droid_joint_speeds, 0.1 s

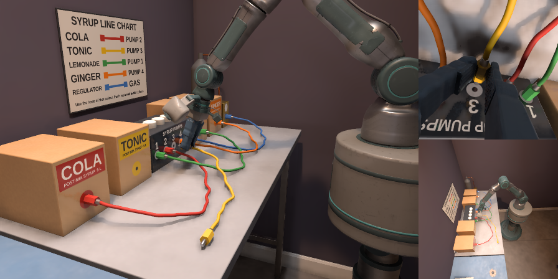R joints -29 41 103 18 18 -9, 567 330 64, 22 24 -95, -40 91 13, 18. Torso joints 236. Base. Camera -217 977 382, 69 -67 -28, -70 -72 0

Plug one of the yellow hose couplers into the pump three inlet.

[-0.01, 0.02, -0.06, -0.04, 0.04, 0.05, 0.99, 0.000, 0.000, 0.000, 0.00]
